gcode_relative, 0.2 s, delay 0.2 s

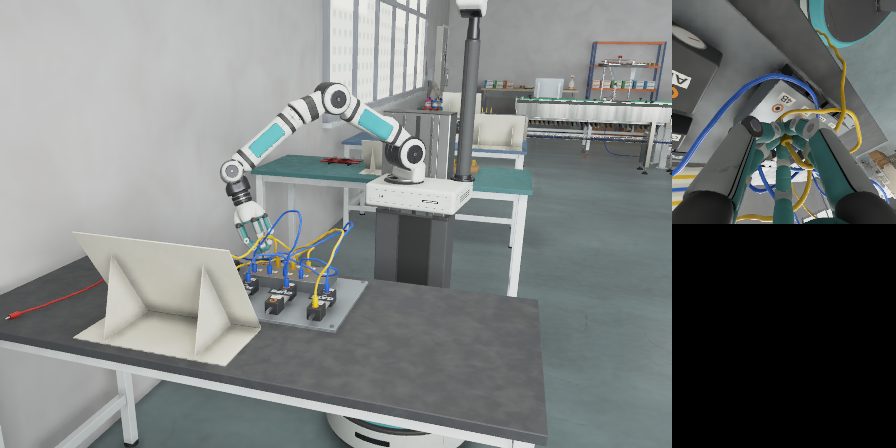R 581 -281 921, 3 42 -91, 8 90 42, 10, tips 0 -11 145, 11 -4 147, 10 11 146, -9 11 146, -10 -4 146. Base. Camera 1980 644 1499, -86 -41 -29, -43 90 1

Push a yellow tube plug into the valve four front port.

G91 G1 X0.0 Y0.0 Z0.0 A0.0 B0.0 C0.0 S17.8
